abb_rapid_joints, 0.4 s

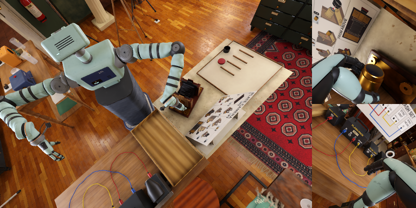R joints 43 104 -23 123 -111 68 -164, 460 -341 321, 0 0 -100, 98 17 0, 81, tips 13 -10 103, 18 89 104, 3 90 105. L joints 71 84 -86 112 93 -98 108, 408 418 105, -50 15 -85, -74 -59 33, 47, tips 13 -8 105, 20 -68 105, 6 -68 106. Torso joints 215. Base. Camera 788 295 1037, -45 -3 -89, 34 92 -20
T_ROB_R: MoveAbsJ [42.8,104.4,-23.4,122.8,-111.1,67.6,-164.3], vmax, fine, tool0;
T_ROB_R: g_MoveTo 80.6;
T_ROB_R: Set_thumb [12.6,-10.4,103.3];
T_ROB_R: Set_index [17.8,89.0,104.3];
T_ROB_R: Set_middle [3.4,89.6,105.3];
T_ROB_L: MoveAbsJ [71.1,84.1,-85.6,111.9,92.6,-98.4,108.3], vmax, fine, tool0;
T_ROB_L: g_MoveTo 47.0;
T_ROB_L: Set_thumb [13.2,-8.4,104.8];
T_ROB_L: Set_index [20.2,-68.0,105.3];
T_ROB_L: Set_middle [5.6,-68.1,105.8];
Set_torso [214.6];
Set_base [0.0,0.0,0.0];

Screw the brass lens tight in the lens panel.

T_ROB_R: MoveAbsJ [42.8,104.4,-23.4,122.8,-111.2,67.7,-164.3], vmax, fine, tool0;
T_ROB_R: Set_thumb [12.6,-10.3,103.3];
T_ROB_L: MoveAbsJ [68.2,80.5,-92.1,125.9,71.4,-120.2,148.2], vmax, fine, tool0;
T_ROB_L: g_MoveTo 51.2;
T_ROB_L: Set_thumb [13.1,-7.8,104.8];
T_ROB_L: Set_index [20.2,-71.5,105.2];
T_ROB_L: Set_middle [5.6,-71.1,105.8];
Set_base [0.1,0.0,0.0];
